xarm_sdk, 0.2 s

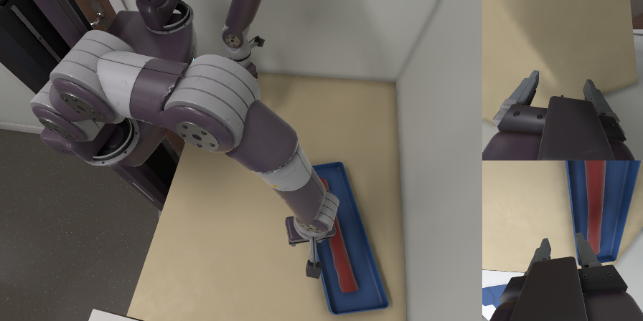R 495 -255 120, 1 0 -100, 94 34 1, 52. L 242 185 112, 0 0 -100, -77 63 0, 90. Base. Camera 450 -421 826, -20 43 -88, 97 23 -11
right.set_servo_cartesian([495.5, -255.1, 120.3, 179.2, 0.0, 110.1])
right.set_gripper_position(473)
left.set_servo_cartesian([241.7, 185.0, 112.2, 180.0, 0.1, -129.4])
left.set_gripper_position(812)
base.move(0.0, 0.0, 0.0)

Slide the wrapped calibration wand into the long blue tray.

right.set_servo_cartesian([455.4, -287.3, 135.6, 180.0, 0.2, 110.6])
left.set_servo_cartesian([241.7, 185.0, 112.3, 180.0, 0.2, -129.4])
